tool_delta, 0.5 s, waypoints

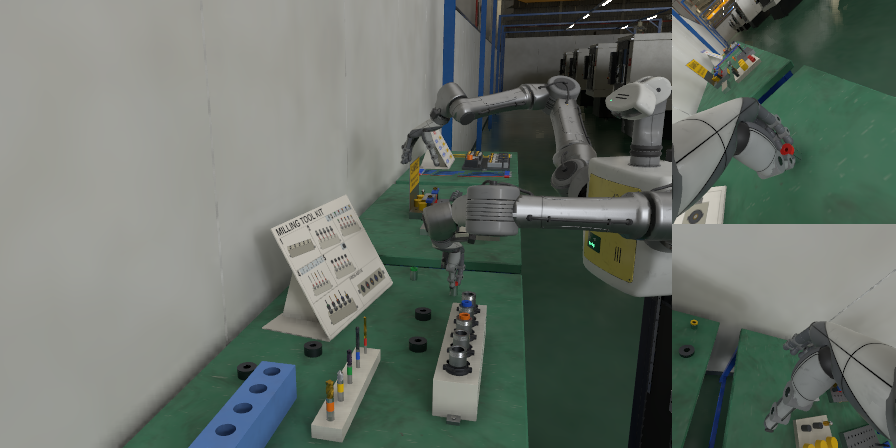R 269 297 1931, 1 100 0, -73 1 68, 104, tips 9 -10 133, 25 112 135, 7 113 135, -11 113 131. L 315 579 1552, 0 100 1, -43 0 -90, 13, tips 16 -36 134, 26 -66 135, 7 -64 135, -11 -44 66. Base. Camera 627, -1 25 97, 100 2 0

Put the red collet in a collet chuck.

R500500500 L494577450500500500488t501485495i498509497m500506498r500499495 B500500500
